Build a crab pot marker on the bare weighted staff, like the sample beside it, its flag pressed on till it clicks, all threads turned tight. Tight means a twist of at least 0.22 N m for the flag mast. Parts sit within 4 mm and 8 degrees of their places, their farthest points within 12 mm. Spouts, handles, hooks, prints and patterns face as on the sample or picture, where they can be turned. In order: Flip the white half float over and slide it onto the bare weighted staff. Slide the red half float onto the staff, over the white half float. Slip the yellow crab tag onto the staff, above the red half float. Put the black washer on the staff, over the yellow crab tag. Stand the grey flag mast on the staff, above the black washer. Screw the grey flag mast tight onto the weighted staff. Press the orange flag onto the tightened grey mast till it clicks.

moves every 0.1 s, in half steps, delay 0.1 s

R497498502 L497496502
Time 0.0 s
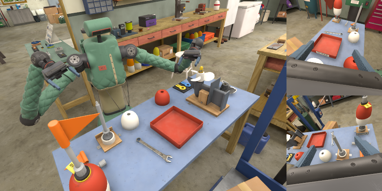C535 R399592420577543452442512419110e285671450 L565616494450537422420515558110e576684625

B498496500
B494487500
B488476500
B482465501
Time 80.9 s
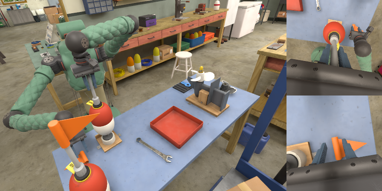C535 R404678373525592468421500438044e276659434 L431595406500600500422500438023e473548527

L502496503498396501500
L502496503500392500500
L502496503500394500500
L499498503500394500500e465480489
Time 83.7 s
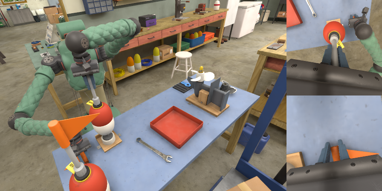C535 R408692368525591467421500439023e280664435 L431595406500600500401500485015e476553525

R501498502500500500493 L501498502497606499500e504536476
L501498502497604499500
R501498502500500500504 L501498502497608499500
L501498502498608501500
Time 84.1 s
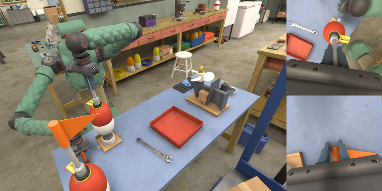C535 R408692368525591467421500439023e280664435 L431596406500600500420500559015e479558523

L501498502498608501500e501536476
L499498503498606501500
L499498503498606501500
L499498503498606501500e499532479
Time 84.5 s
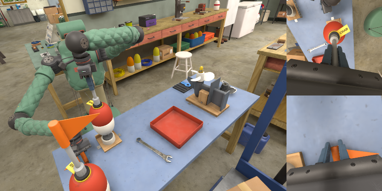C535 R408692368525591467421500439023e280664435 L431596406500600500488500599015e481564521

L501498502498606501500
L499498503500608500500
L501498502500606500500
L500498504500606500500e496526482
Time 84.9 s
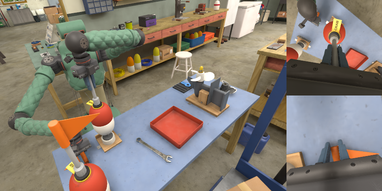C535 R408692368525591468421500439023e280664435 L431596406500600500562500578015e482569519

L500498504500608500500
L501498502500606500500
L501498502500600500510
L500498504500564500508
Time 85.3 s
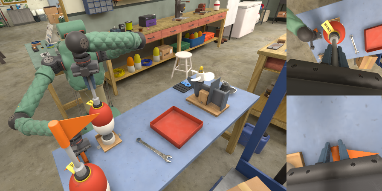C535 R408692368525591468421500439023e280664435 L431596406500600500600500509015e483573517

hold
hold
L501498502500494500500
L501498502500456500500
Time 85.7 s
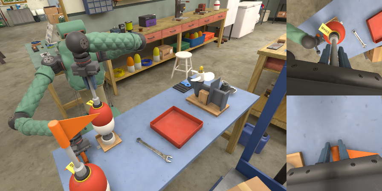C535 R408692368525591467421500439023e280664435 L431596406500600500600500492023e484575517

L499496503500414500500e488490496
L499496503498396501500
L499496503500396500500
L502498503500392500500
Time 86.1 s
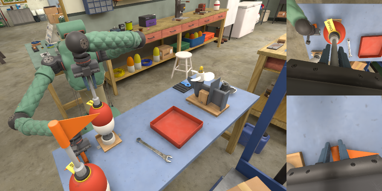C535 R408692368525591468421500439023e280664435 L431596406500600500586500551023e483572518

L501496502500394500500e486488497
L502496503498392501500
L499496503498392501500
L499498503500394500500
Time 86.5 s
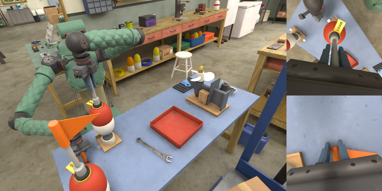C535 R408692368525591467421500439023e280664435 L431596406500600499523501597023e482567520

L499496503500394500500e482486495
L500496504500394500500
L500496504500394500500
L501496502500394500500e482486495
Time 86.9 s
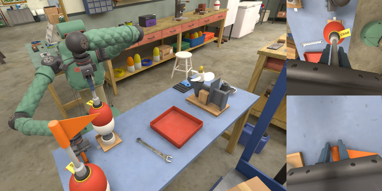C535 R408692368525591468421500439023e280664435 L431596406500600500446500584023e481562521

L499498503498394501500
L499498503498394501500
L502496503500392500500e478484495
L501496502500392500500
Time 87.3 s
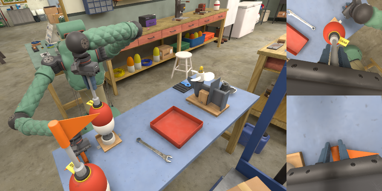C535 R408692368525591467421500439023e280664436 L431596406500600500402500519023e479557523

L499496503500394500500
L500498504500394500500
L502496503500392500500e475480494
L502496503500394500500
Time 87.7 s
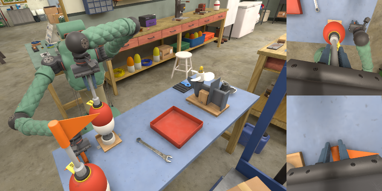C535 R408692368525591468421500439023e280664435 L431596406500600500418500443023e475551525

L499496503500396500500
L499498503500392500500
L502496503500392500500e467480492
L502496503500394500500
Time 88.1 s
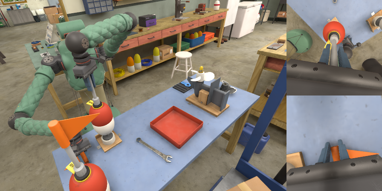C535 R408692368525591468421500439023e280664436 L431596406500600500484500401023e471544527

L499496503500392500500
L499498503500394500500
L502496503500400500500
L502496503500440500500
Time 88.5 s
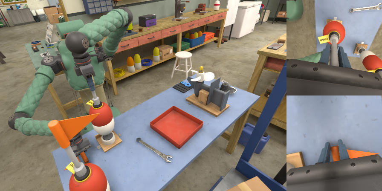C535 R408692368525591468421500439023e280664435 L431596406500600500560500420023e465537530

L502496503497478499500
hold
L502498503500500500488
hold
